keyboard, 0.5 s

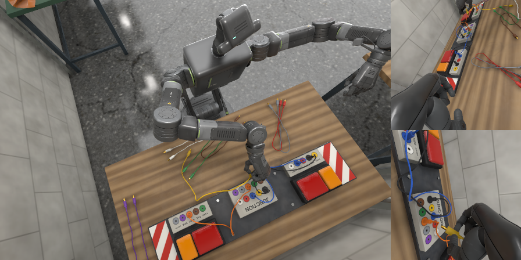R 203 773 46, -36 83 -43, 77 0 -64, 1, tips 19 34 108, 18 55 110, 7 45 63, -10 44 56, -22 42 50. L 657 739 428, 0 100 0, 38 0 92, 15, tips 17 -26 107, 17 -68 107, 6 -43 74, -10 -40 66, -21 -39 59. Base. Camera 1781, -3 95 31, 100 4 0

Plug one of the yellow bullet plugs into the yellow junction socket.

R> d34 f22 s43 k15 e1 j13 x1
